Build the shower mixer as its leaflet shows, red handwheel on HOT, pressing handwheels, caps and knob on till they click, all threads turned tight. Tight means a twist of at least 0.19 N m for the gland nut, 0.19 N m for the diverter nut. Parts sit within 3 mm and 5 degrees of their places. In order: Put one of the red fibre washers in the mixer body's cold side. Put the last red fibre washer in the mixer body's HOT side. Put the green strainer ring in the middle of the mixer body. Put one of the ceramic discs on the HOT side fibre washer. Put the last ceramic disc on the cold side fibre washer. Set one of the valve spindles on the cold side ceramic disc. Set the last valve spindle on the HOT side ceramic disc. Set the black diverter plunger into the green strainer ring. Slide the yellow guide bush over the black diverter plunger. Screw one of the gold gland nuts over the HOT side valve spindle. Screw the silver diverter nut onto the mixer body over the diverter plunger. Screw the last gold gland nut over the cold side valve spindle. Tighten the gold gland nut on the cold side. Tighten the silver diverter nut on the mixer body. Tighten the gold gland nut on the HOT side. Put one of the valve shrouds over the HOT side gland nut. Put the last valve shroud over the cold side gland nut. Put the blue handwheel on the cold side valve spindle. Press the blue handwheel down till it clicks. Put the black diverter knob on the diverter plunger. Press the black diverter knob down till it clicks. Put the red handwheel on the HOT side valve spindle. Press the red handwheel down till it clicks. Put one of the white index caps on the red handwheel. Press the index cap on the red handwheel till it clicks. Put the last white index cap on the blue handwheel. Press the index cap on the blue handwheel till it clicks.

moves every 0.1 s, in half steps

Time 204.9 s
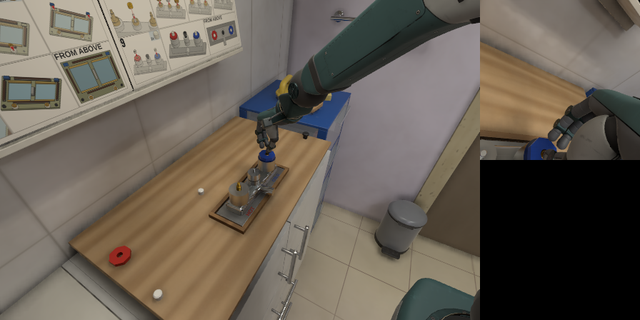C538 R517598390499600502459498591015t516534623i523563625m506563624e563495299

R500490500
hold
hold
R500506500
R500512500
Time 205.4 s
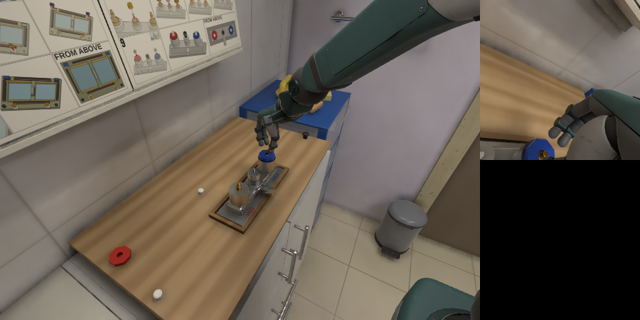C538 R517597390499600502459498591023t515528624i524566625m506566625e563495298

R499516497
R499514497
hold
R500504500
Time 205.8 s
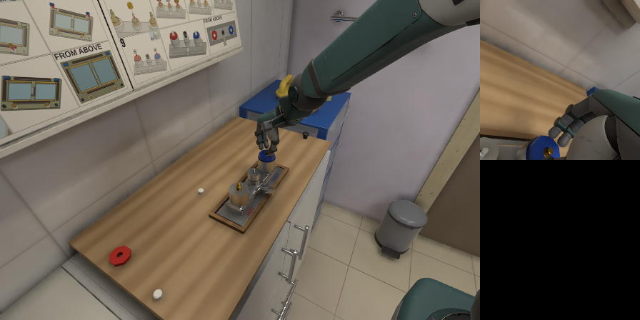C538 R517600390499600502459498591024t515528624i524566625m506566625e562495299

hold
Rt500501500i500499500m500499500
hold
R498504499
R499512497
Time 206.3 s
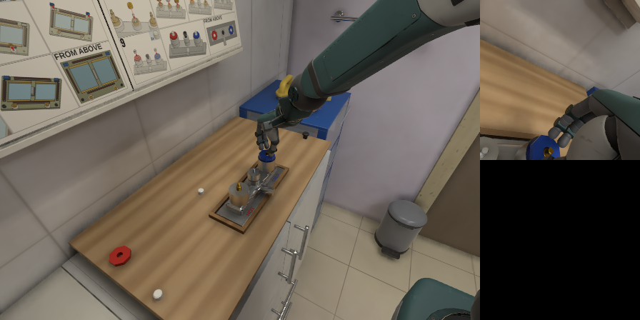C538 R517600390499600502459498591022t515528624i524565625m506565625e562495300

R500518496
R502522497
R502530497
R500540496500500500500
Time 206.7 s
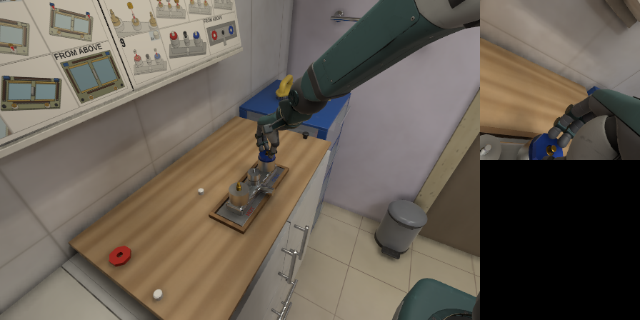C538 R517601389499600502459497591021t515529624i524565625m506565625e562495300

R500544496t500499501
Rt501502500i500498499m500499499
R501538498t501508499i499494499m500496499
R501528498t502515496i499491497m500493497
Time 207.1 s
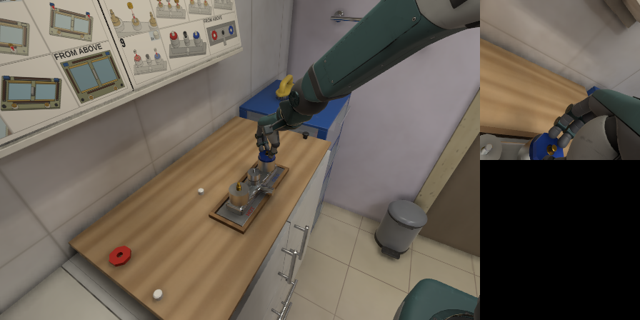C538 R517602389498600503459497591021t515529623i524566625m506564624e562495301

R500512500i499491498m500494498
R498494503t501511497i499492498m500498499
R495478509t500492503i501506502m500507503
R499468502t499486504i501509502
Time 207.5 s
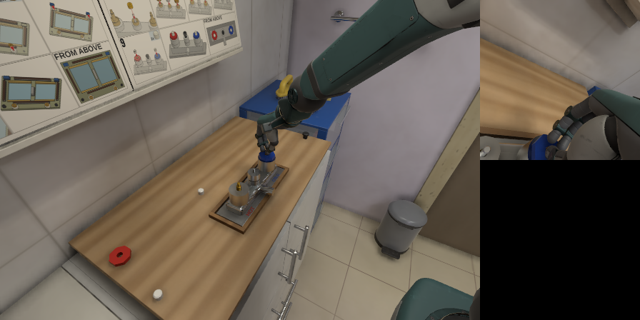C538 R517600390499600502459498591006t516539621i523559624m506560623e562495299

R501476498t499487503
R500488500t500495501
hold
hold
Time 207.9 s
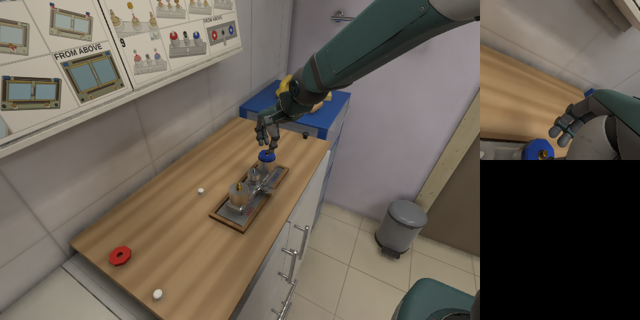C538 R517597390499600502459497591025t515527625i524567625m506566625e563494298

hold
R498506499
R499514497
R501516498
R500514500
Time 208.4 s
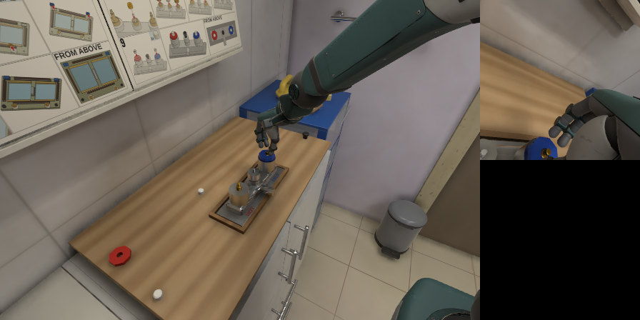C538 R517599390499600502459497591025t515527625i524567625m506566625e563495299

R500510500
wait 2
Rt500502500i500499500
hold
Rt500501500
R499508497i500499500
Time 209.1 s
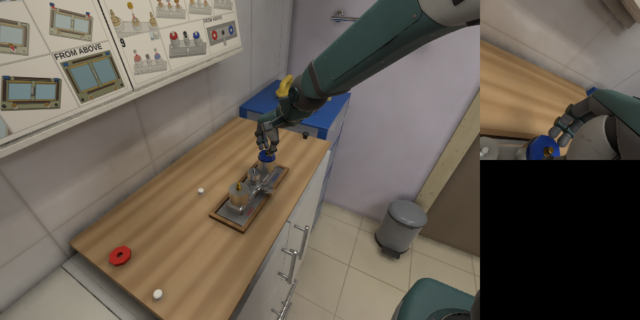C538 R517600390499600502459497591023t515528625i524566625m506566625e562495299

R499518497
R500526496
R502530497
R503540495
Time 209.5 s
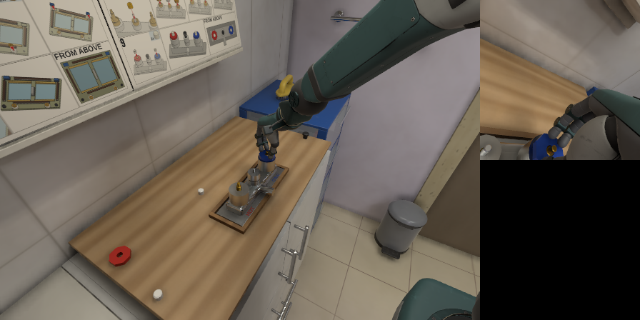C538 R517602389498600503459496591023t515528624i524565625m506565625e562495300

R501548494t500501500m501500501
R502550492
R501548494t500504499i499499500m500499500
R500538496t501511498i499496499m500496499
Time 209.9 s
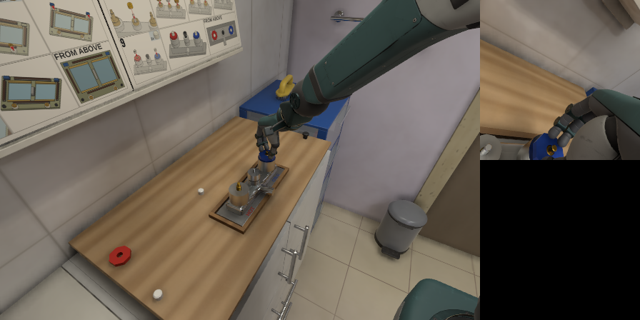C538 R517602389498600504459495591023t515528624i524565625m506566625e562495301

R499524497t501517495i498493498m500493497
R500506500t501515496i499493499m500494498
R499488502t501513497i499493499
R498474503t501509498i499495499m500502501
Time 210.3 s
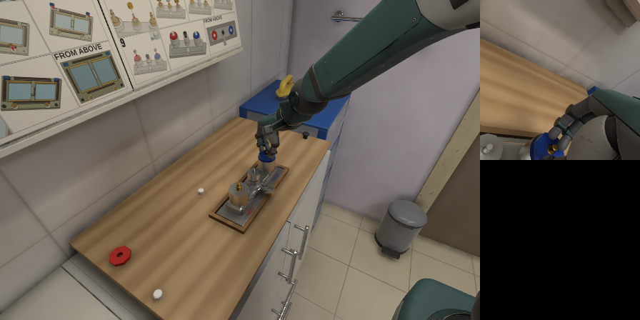C538 R517601389499600502459498591015t515530624i523562624m506559622e562495300

R497466505t501504499i500501500m500503502
R500482500t499490503i501506502m500507503
Rm500505502
R500498500
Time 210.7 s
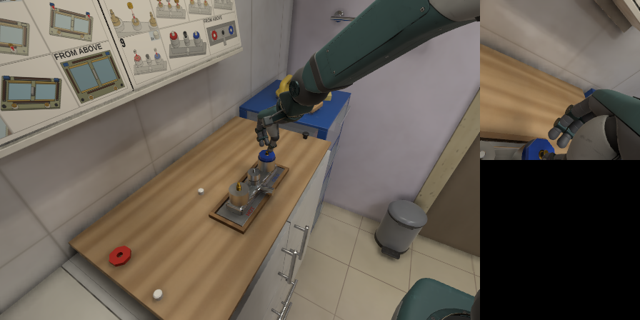C538 R517597390499600502459497591017t515532624i523564625m506564625e563494298

Rt500497500i500501500
R500500500
R500508500
R501514498
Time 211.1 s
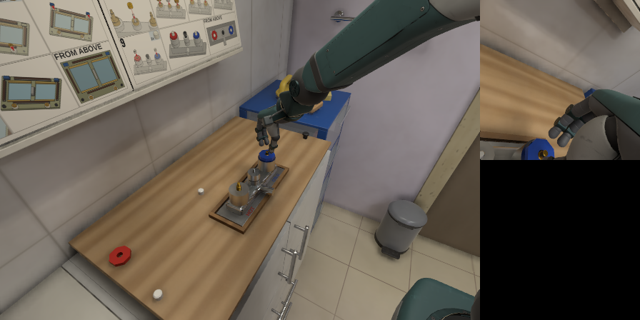C538 R517597390499600502459497591023t515528624i524566626m506566625e563495298

R499516497
R499514497
hold
R500504500
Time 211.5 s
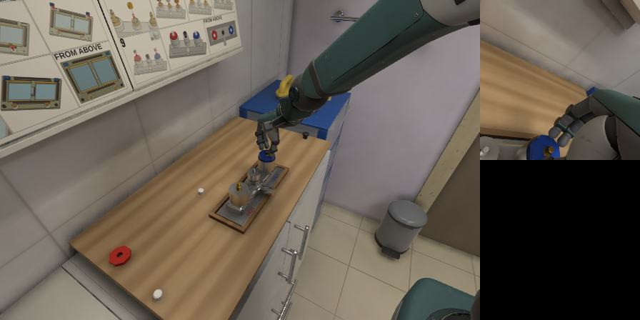C538 R517600389499600502459497591024t515528624i524566626m506566625e562495299

hold
Rt500501500i500499500m500499500
hold
R500504500
R501510498
R499518497
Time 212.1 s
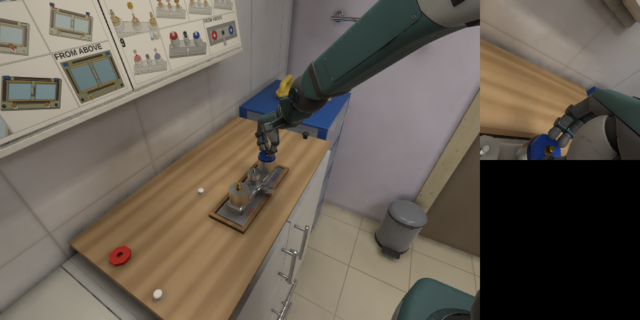C538 R518601389499600502459498591022t515528624i524565626m506565625e562495300

R499520497
R500526496m500501500
R501536494
R502544492t501501500i500501500
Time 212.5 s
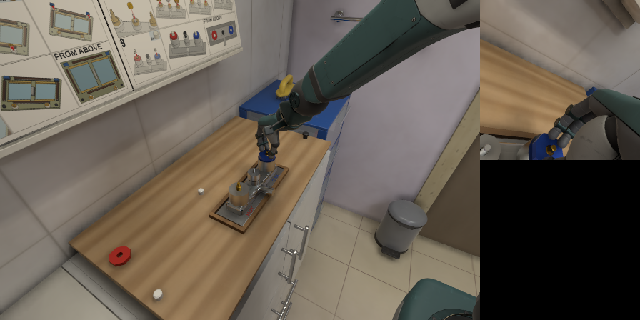C538 R517602389498600504459495591022t514528624i523564625m506564625e562495300

R502552492i501502501m500502501
R502556492
Rt501506499i500498500m500497500
R501550494t502513497i499494499m500494498
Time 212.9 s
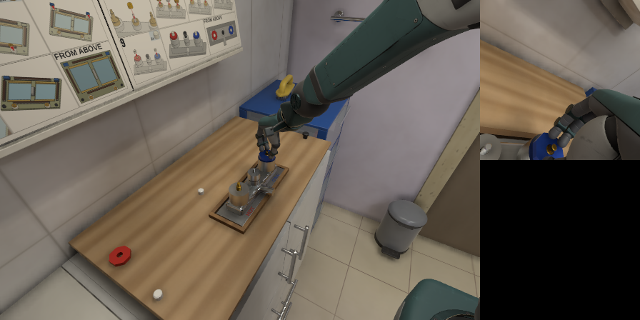C538 R518602389497600505459494591022t514528624i524565625m506565625e562495301

R500536496t502519495i499491498m500491497
R499518497t502516496i499492498m500494498
R499498502t502513497i499493499m500499500
R498482503t502508498i500495499m500503501
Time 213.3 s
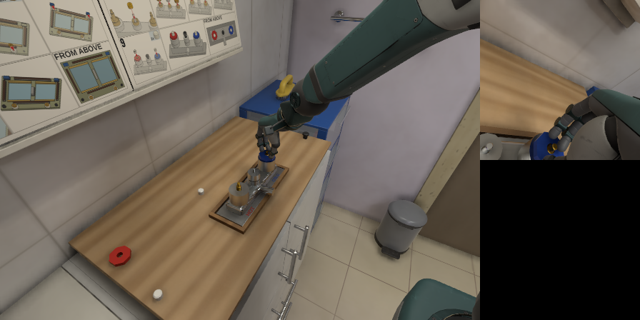C538 R518602389498600503459497591016t514530624i523564625m506558622e562495300

R498470503t502505499i500498500m500504502
R499472502t500493502i501506502m500507503
Ri501506501m500506502
R498496499
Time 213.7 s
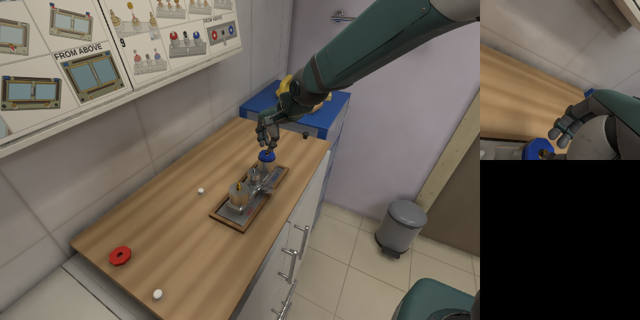C538 R517597390499600502459497591019t515531624i524565625m506565625e563494298

hold
hold
R503488506t500492500i500507500m500507500
R509480517500502500500
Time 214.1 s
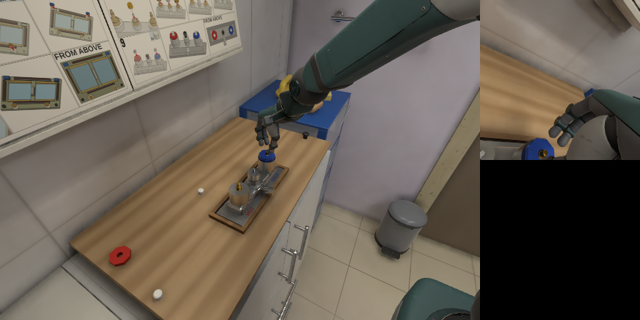C538 R518596390499600502459497591026t515527625i524568625m506567625e563494298

R519494542500508500500
R533516566500512500500
R546528583500514500500
R553532587500516500500
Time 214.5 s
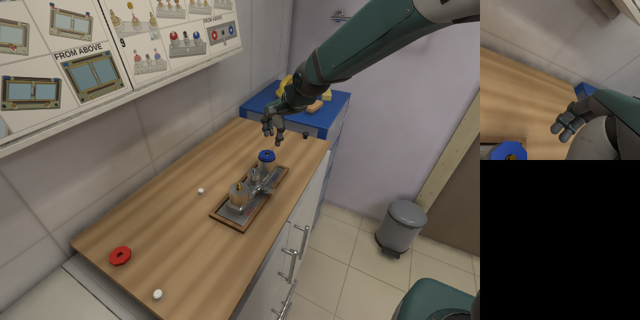C538 R523597402499600502466498594038t515521625i524573625m506573625e563497305

R559534588500516500500
R562532588502516501500
R567530584503516499500
R571532581503516499500
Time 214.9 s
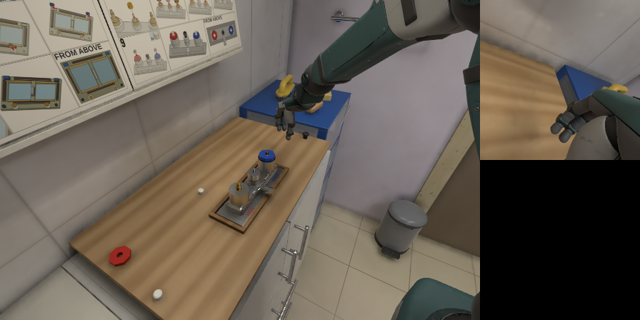C538 R535604419499600502476498597038t515521625i524573625m506573625e564505318

R574532579501516498500
R575530577500514500500
R573528569500514500500
R567524560503512499500
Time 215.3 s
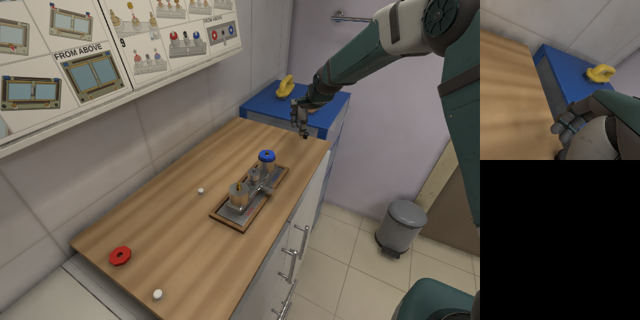C538 R549610435500600501487499599038t515521625i524573625m506573625e567514330

R553518543503510499500
R537512529
R520506514
R509502505500502500500
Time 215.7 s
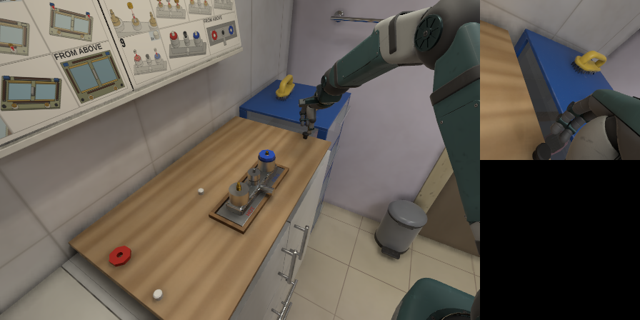C538 R557613442500600502491498600038t515521625i524573625m506573625e570519335

hold
hold
R498516503
R496532507
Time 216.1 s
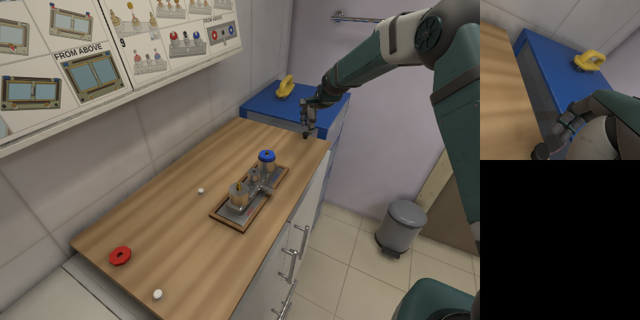C538 R558613442500600502492498600038t515521625i524573625m506573625e570519335

R497540505
R499532502
R500518500
hold
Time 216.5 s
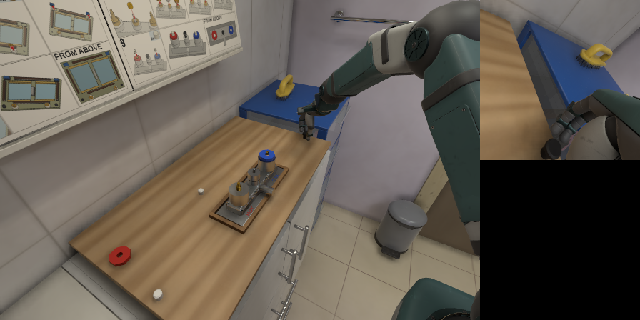C538 R557620443500600502492498600038t515521625i524573625m506573625e570523338

R498500499
Rt500506500i500496500m500495500
hold
Rt500506500i500496500m500495500
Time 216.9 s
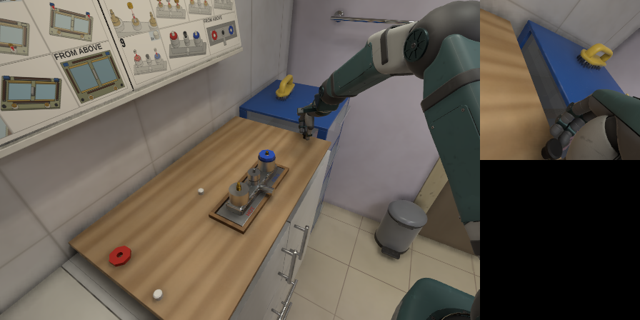C538 R557620443500600502492498600029t515525625i524570625m506569625e570523338

Rt500505500i500496500m500495500
Rt500505500i500496500m500495500
Rt500505500i500496500m500495500
Rt500504500i500496500m500495500
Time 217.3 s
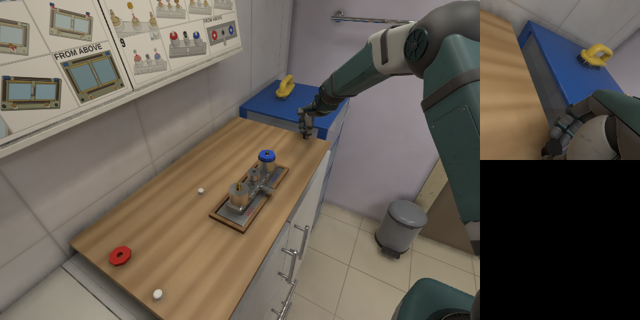C538 R557620443500600502492498600020t515530625i524565625m506564626e570523338

Rt500499500i500496501m500499500
Ri500496500
Ri500495500
hold
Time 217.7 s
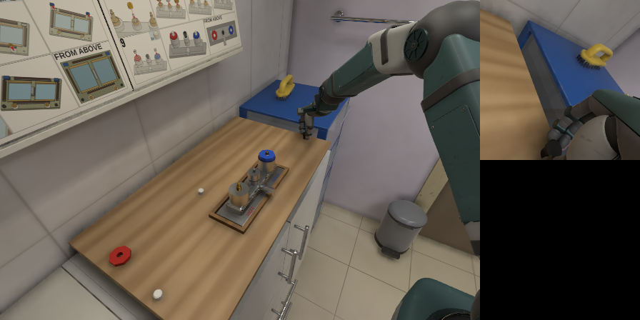C538 R557620443500600502492498600020t515528625i524561626m506564626e570523338

Rt501508498i499497499m500496498
Rt501513497i499497499m500495498
Rt501510498i499498499m500496499
Rt501510498i499496499m500496499
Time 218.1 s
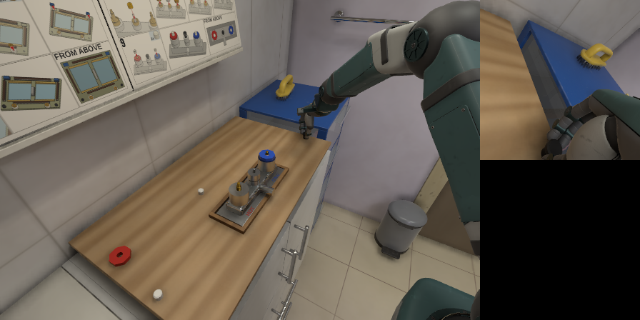C538 R557620443500600502492498600017t515530624i524562626m506563625e570523338

Rt501511497i499494498m500495498
Rm500494498
hold
hold
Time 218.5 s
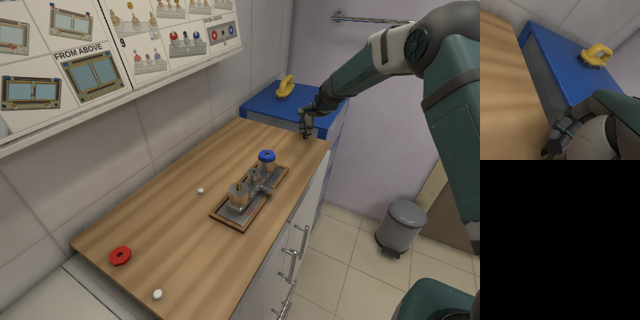C538 R557620443500600502492498600017t515530624i524561625m507562625e570523338

R498490496
R494478490500498500500
R480470472500496500500
R465470449500494500500
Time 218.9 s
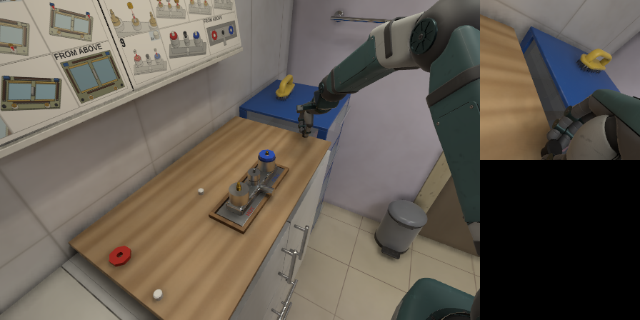C538 R554616439500600502490498599017t515530624i524561625m507562625e569519335

R451464429500490500500
R444460418500488500500t501512496
R439458415500486500500t501514496i499494498m499493497
R438460412500486500500t501515496i498493498m499492497
